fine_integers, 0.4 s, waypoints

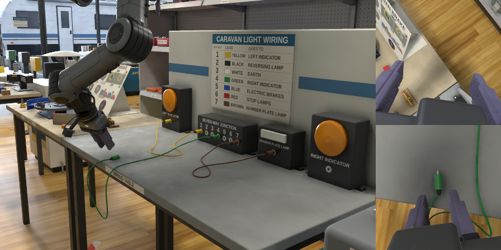R 88 -87 866, 53 -10 -85, -18 -98 0, 30. L 777 151 1338, 46 22 -86, 28 -96 -10, 94. Base. Camera -988 -899 1229, 88 41 -22, 43 -90 1
8777,-8688,86640,29559,-2718,8565,3044,77688,15108,133761,-28566,-3714,-7463,9400,0,0,0

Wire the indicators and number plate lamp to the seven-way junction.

11842,-9329,81803,29031,-4503,8286,3044,77669,15064,133746,-28570,-3714,-7460,9400,-12,1,-1
